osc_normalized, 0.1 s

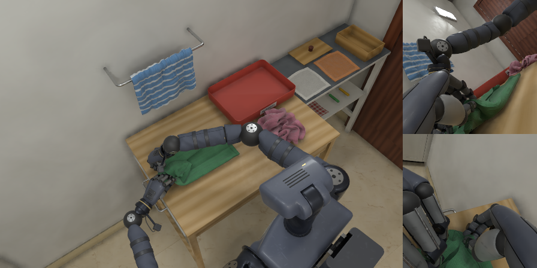R 660 99 838, -9 -5 -99, 86 50 -11, 0, tips 15 46 121, 21 58 125, 3 56 125, -13 52 122, -28 54 110. L 557 112 867, 14 -82 -55, -10 54 -83, 0, tips 16 -49 121, 21 -61 126, 3 -54 124, -12 -51 121, -27 -53 109. Base. Camera -59 385 2099, 47 -35 -81, -68 -73 -8

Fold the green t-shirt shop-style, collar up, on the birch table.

[0.003, -0.003, 0.024, -0.008, -0.011, 0.014, 1.00, 0.000, 0.000, 0.000, 0.000, 0.000, 0.000, 0.000, 0.000, 0.000, 0.000, 0.000, 0.000, -0.001, -0.008, 0.000, -0.004, -0.005, 0.007, 0.019, 0.006, -0.014, 1.00, 0.000, 0.000, 0.000, 0.000, 0.000, 0.000, 0.000, 0.000, 0.000, 0.000, 0.000, 0.000, 0.000, 0.000, 0.000, 0.000, 0.000, 0.000]
